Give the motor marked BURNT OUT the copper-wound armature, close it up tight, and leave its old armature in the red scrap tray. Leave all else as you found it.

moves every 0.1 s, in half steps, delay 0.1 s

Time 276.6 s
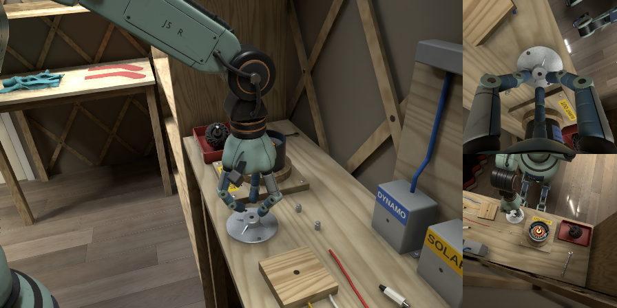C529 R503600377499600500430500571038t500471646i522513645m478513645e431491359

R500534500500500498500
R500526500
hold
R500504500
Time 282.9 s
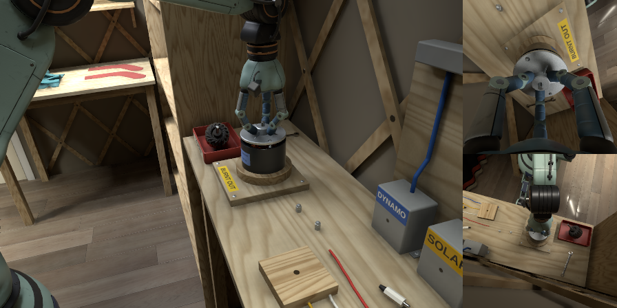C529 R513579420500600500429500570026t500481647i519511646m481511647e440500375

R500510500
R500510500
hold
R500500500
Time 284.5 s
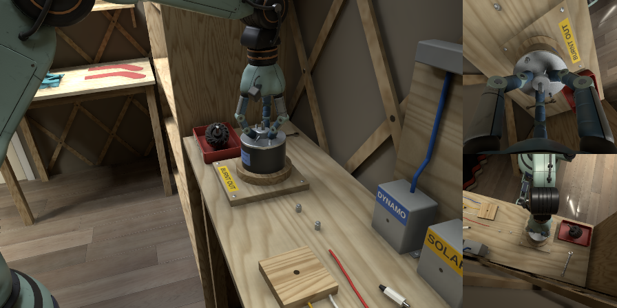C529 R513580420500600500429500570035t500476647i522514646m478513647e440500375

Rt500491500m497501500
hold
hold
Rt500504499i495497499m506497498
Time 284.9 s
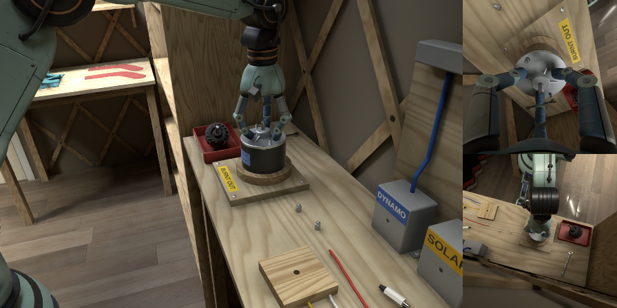C529 R513580420500600500429500570047t500466647i526515646m474515647e440500375

Rt500512497i488493496m513493495
Rt500517495i482489492m519489492
Rt500500501i504502501m495503501
Ri508505503m491505503
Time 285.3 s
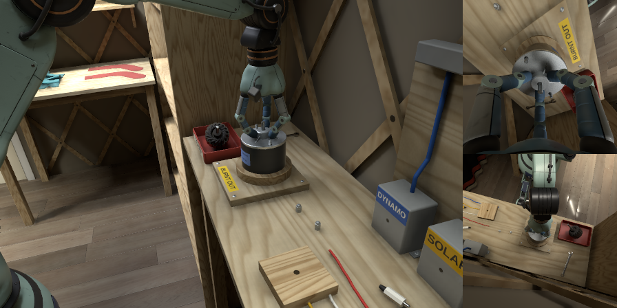C529 R513581420500600500429500570028t500477644i520510644m481510644e440500375

Rt500491503i509507503m490507503
Rt500496501i505503501m495503501
Rt500499500i502502500m499501500
Rm501499500
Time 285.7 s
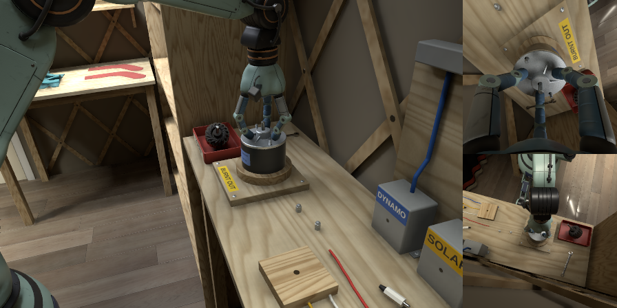C529 R513580420500600500429500570046t500469647i527516647m473516647e440500375

R500496502t500507500i494497500m507496500
R500482502t500503499i496498499m504498499
R498466500t500509497i488493496m511493496
R498458498498498500500t500514495i482489492m518490492
R502458496500496500500t500502501i498499501m502498501
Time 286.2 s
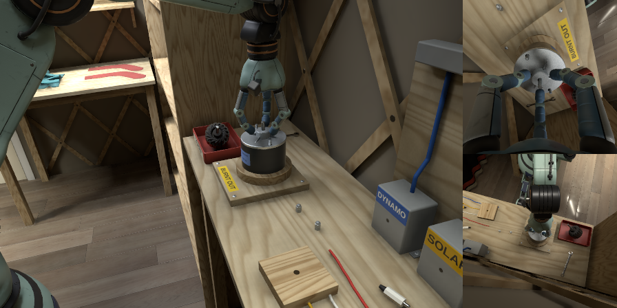C529 R513575420500600500429500570029t500477645i519511645m481511645e439500375

R509470483500492500500t500499503i502501503m499501503
R516480463500486500500t500496502i505503503m495503503
R528490436500478500500t500506498i493496497m507496497
R538498414500474500500t500501500i500500501m500500501
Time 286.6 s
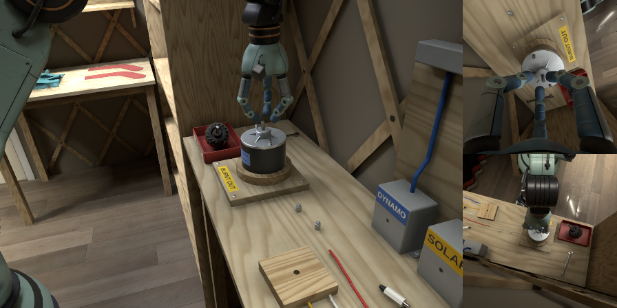C529 R515569414500600500423500564024t500479646i517510645m483510646e439499372

R540510406500472500500t500505499i494497498m506496498
R540520404500470500500t500509497i490494495m511494495
R540538408498468498500t500498501i503502501m496502501
R537556418498468498500m493504503
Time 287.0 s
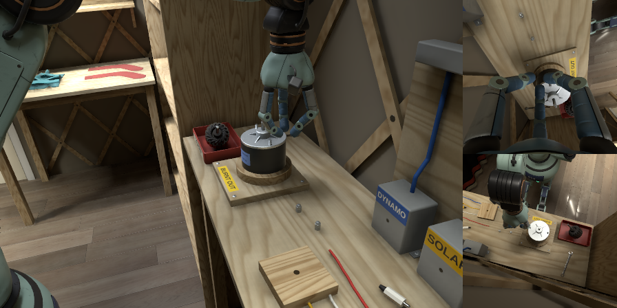C529 R523571396499600500412499548010t500485644i511507643m490506644e442499366

R533570428500468500500
R528578436500470500500i504502502
R526576444498474498500
R519568455498478498500
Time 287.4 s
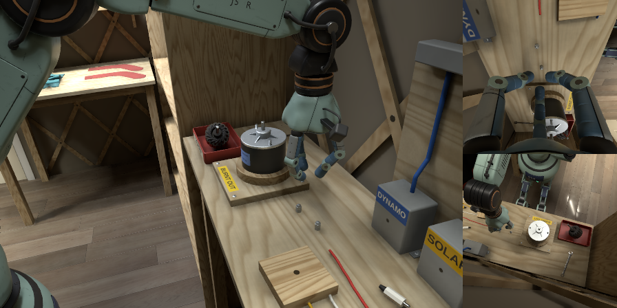C529 R531588378499600500403499524023t500480646i517510646m483510646e449504361

R512552471500486498500
R507536484500492498500
R502518494
hold
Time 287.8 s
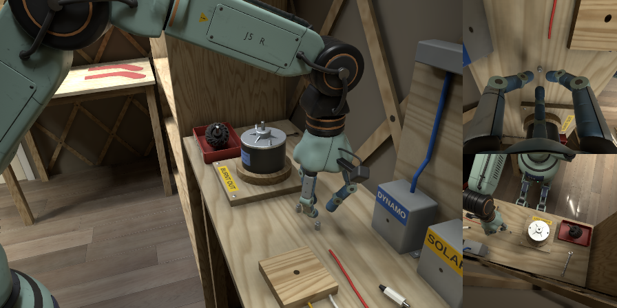C529 R533597373500600500401500514024t500480646i517510646m483510646e451506360

R500500500
hold
R500502500
R500512500
R500524502
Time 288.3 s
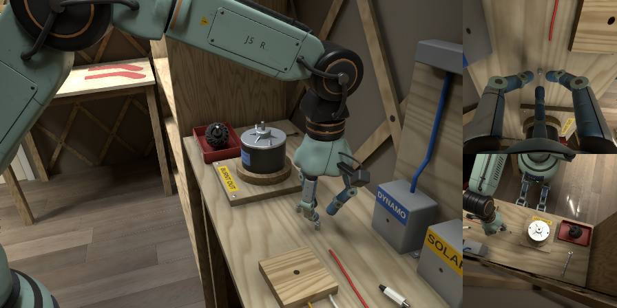C529 R533599372500600500401500514024t500480646i517510646m483510646e452506360

R500532502
R500532500
R500528500
R500522500
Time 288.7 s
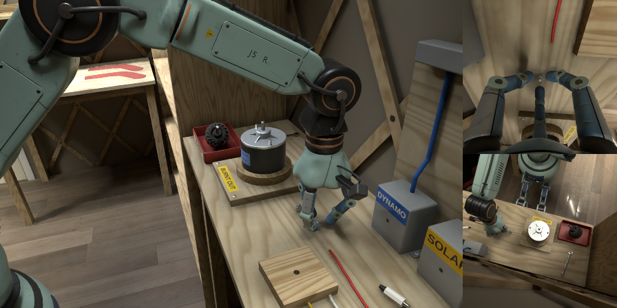C529 R533606373500600500401500514024t500480646i517510646m483510646e454508361

hold
hold
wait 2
Rt500504500i496498500m504498500
hold
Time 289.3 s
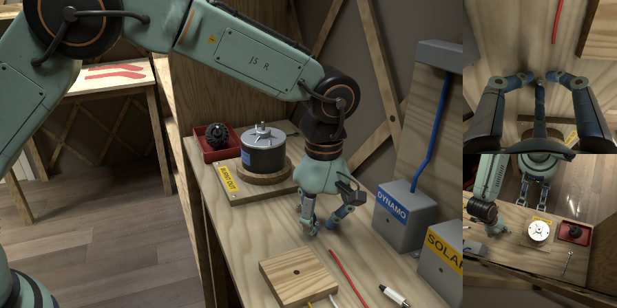C529 R533607373500600500401500514024t500480646i517510646m483510646e454508361

Rt500504500i496498500m504498500
Rt500504500i496497500m504498500
Rt500504500i496497500m504498500
Rt500504500i496497500m504497500
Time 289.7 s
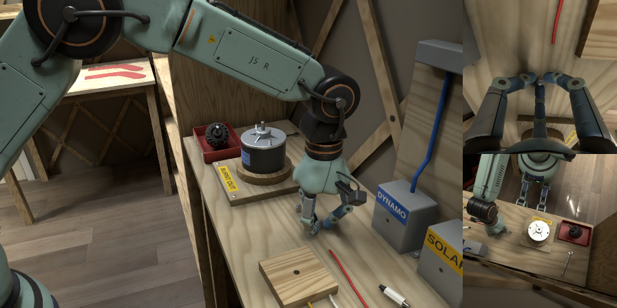C529 R533607373500600500401500514013t500485646i513507647m488507647e454508361

Rt500504500i495498500m504497500
Rt500504500i495498500m505497500
Rt500502499i496498498m504498498
Rt500506496i491495494m509495494
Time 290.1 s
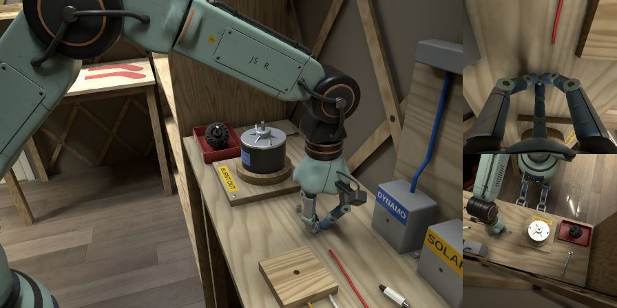C529 R533607373500600500401500514007t500488647i510506648m490506648e454508361

Rt500510494i486492490m514492490
hold
Ri488493492
hold
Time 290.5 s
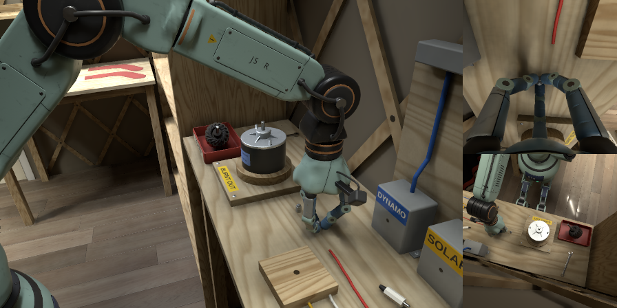C529 R533607373500600500401500514005t500489646i509505646m491505646e454508361

Rm512493492
hold
hold
R498484502
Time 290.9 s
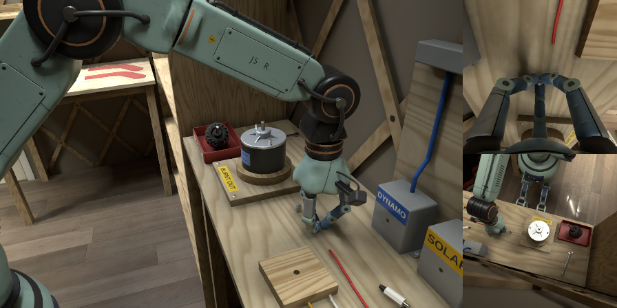C529 R533607373500600500401500514005t500489646i509504646m491505646e454508361

R498466504
R495452512500496500500
R491446519500492502500
R484430531500488502500
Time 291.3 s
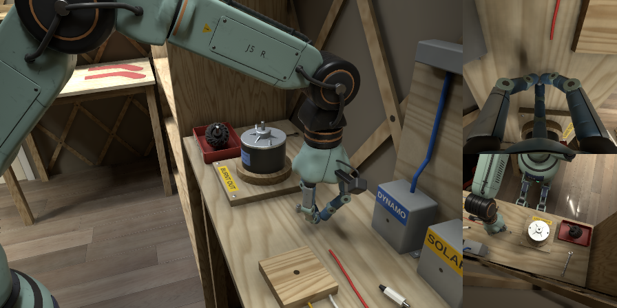C529 R532599374500600500401500512005t500489646i509504646m491505646e451505361

R479416541500484500500
R475410550500482500500
R472416556500482500500
R468432566500480502500
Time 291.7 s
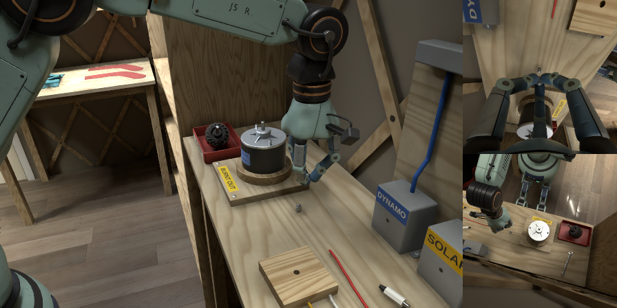C529 R528581384500600500400500500005t500489646i509504646m491505646e444500363

R461446578500480502500
R458472585500482500500
R461490582500484500500
R468504568502486502500
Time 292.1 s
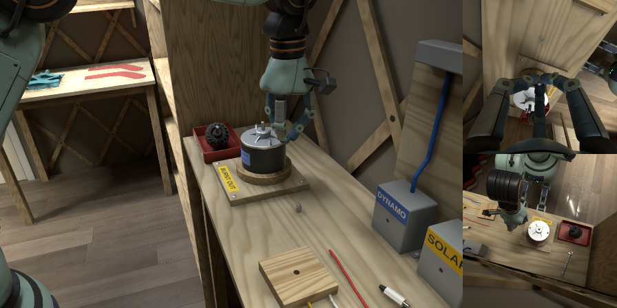C529 R519572401500600499401500486005t500489646i509504646m491505646e439498368

R477510549502490502500
R488520525500494500500
R497524508
R500518500
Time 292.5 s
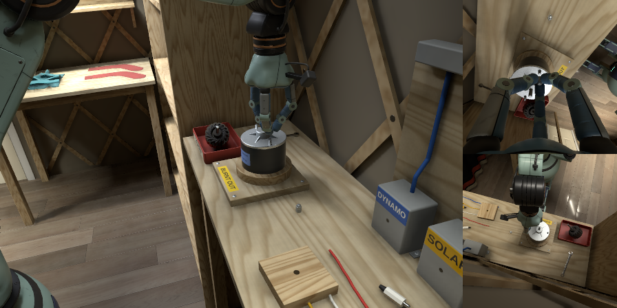C529 R515575410500600499402500480005t500489646i509504646m491505646e439498371

R500506498502500500500
hold
hold
hold
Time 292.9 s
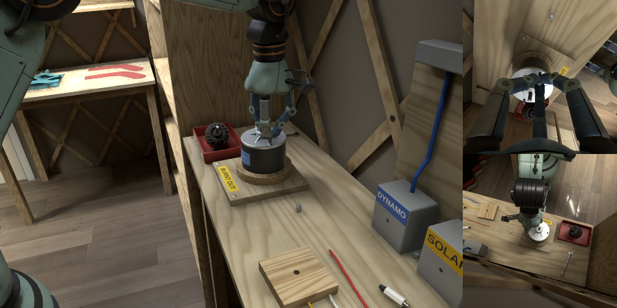C529 R515576410500600500402500480005t500489646i509504646m491505646e439498371

R500504500
R500506500
R500508500
R500508500
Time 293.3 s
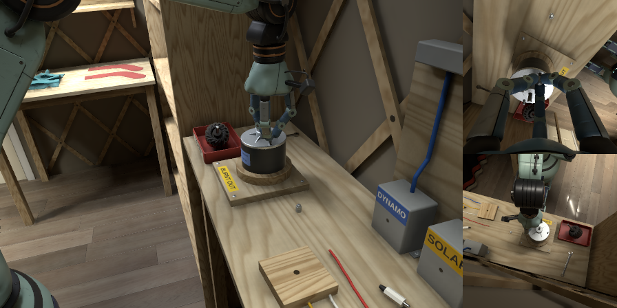C529 R515577410500600500402500480005t500489646i509504646m491505646e439498371

R500508500
R500508500
R500508500
R500508500
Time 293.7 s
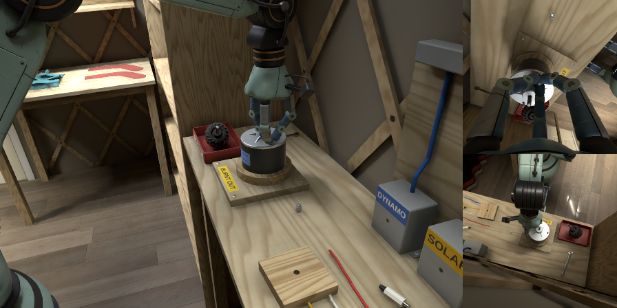C529 R515579410500600500402500480005t500489646i509504646m491505646e439498371

R500506500
hold
hold
R500502500502548502500
R500500498506596504500
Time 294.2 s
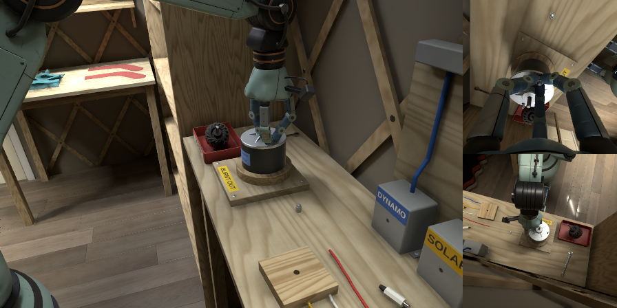C529 R515580410500600500401500483005t500489646i509504646m492505646e439498371

R500500498508616507500t500510495m511492494
R500500498507618508500
R500500498507616512500
R500502500505616512500
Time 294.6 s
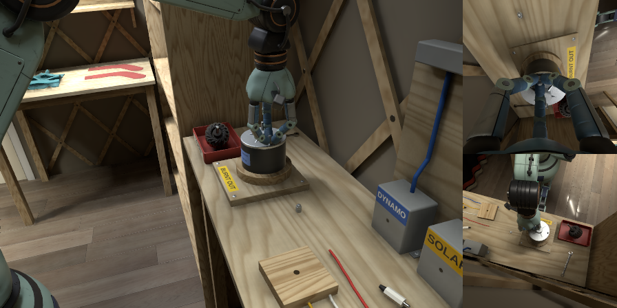C529 R515579410498600507423494564005t500489646i509504646m491505647e439498369

R500502500501616512500
R500500500499618512500m512492492
R500502500497616514500
R500502500497614514500
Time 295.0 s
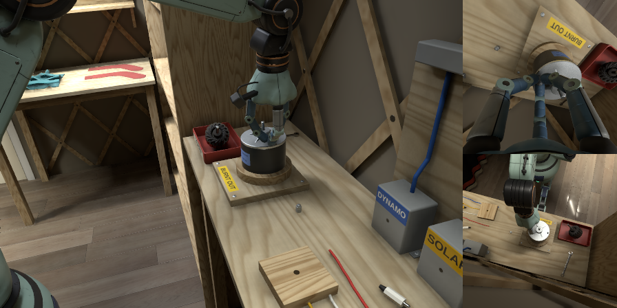C529 R515579410498599510500490599005t500489646i509505646m491505647e439498369

R500500500497616514500
R500500500497614512500
R500502500497616512500
R498500502497616514500
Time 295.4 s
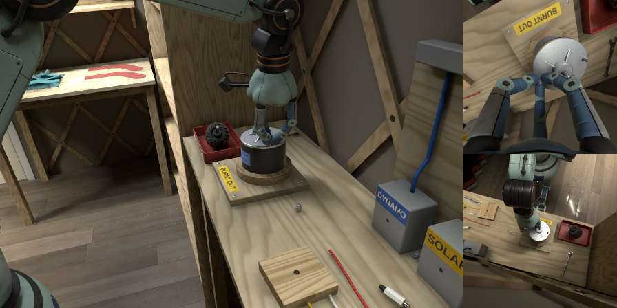C529 R516580410498599510577495564005t500489646i509504646m492505646e439498369

R500500502497614514500
R500502502497616514500
R500500500497618512500
R500500502497616512500
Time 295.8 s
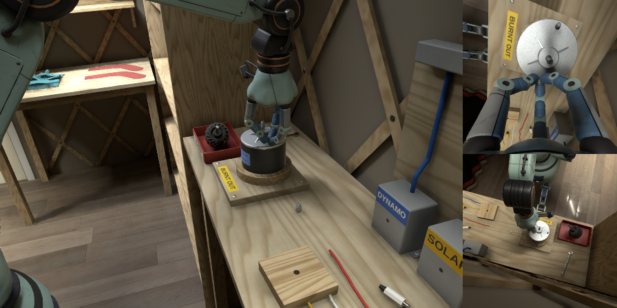C529 R516580410497599510598505483005t500489646i509504646m492505646e439498369

R500500502497616514500
R500502502497614514500
R500502502495614512500
R500500502495616512500
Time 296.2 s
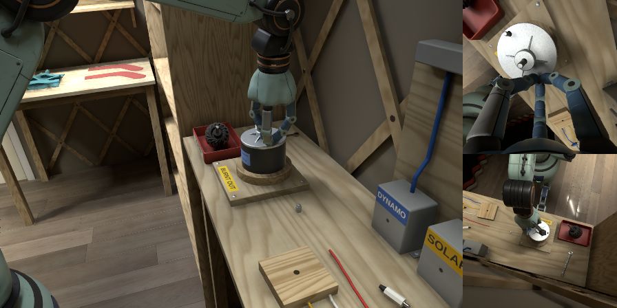C529 R515580410497599510550510414005t500489646i509504646m492505646e439498369

R500500502497616512500
R500502500497610512500
R500502500497570508500
R500500502500524502500i487495493m510491493
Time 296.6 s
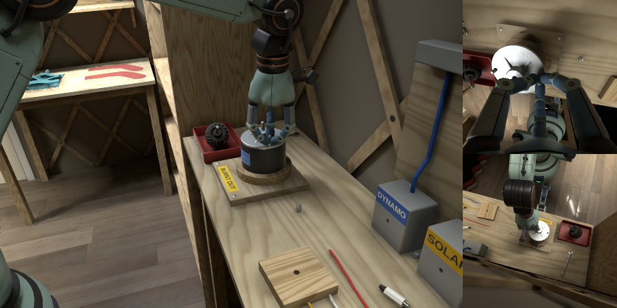C529 R515580409497599510471509405005t500489646i509504646m492505646e439498369

hold
hold
R500496502t500507496i490496495m508493495
R500490502500492500500t500503499i497498499m503498499
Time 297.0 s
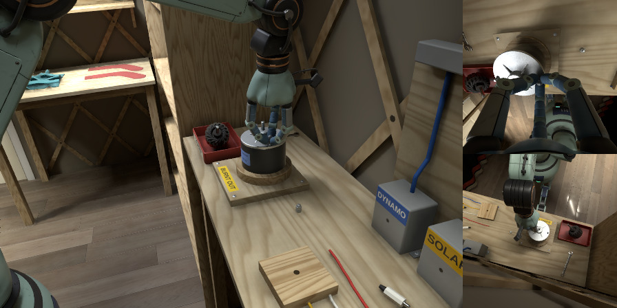C529 R515580410497599510467509406005t500489646i509505646m491505646e439498369

R500486502502452496500t500499500i501500500m499501500
R500484500503408490500t500497500i502501499m498501499
R500490500503390486500
R500498500503386488500
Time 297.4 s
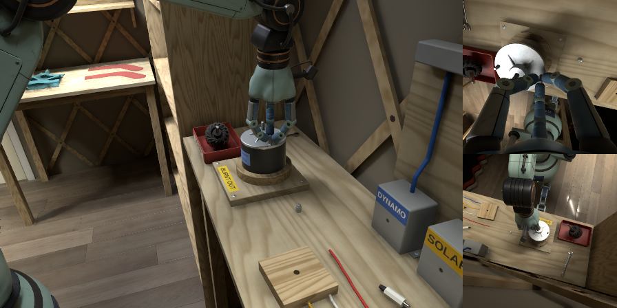C529 R515577410497599510513510401008t500487646i511506646m490506646e439498368

R500502500503386488500t500499500i502501500m498501500
R500502500505384488500t500499501i502501501m498501501
R500500500505384488500t500499501m498501501
R500500498503386488500i501501501
